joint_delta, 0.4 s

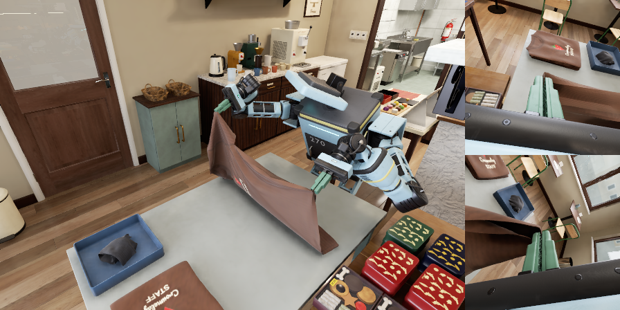R joints 120 37 -48 100 41 -88 -31, 659 -232 1251, 93 1 -38, 37 -26 89, 2. L joints 100 41 -39 108 37 -87 41, 657 271 1132, 88 0 -47, 0 -100 0, 2. Torso joints 373. Base. Camera 1288 586 1649, -56 -65 -51, -76 65 0

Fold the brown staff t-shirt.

R485498495489487522498498 L488494494482486522495499 B500500500
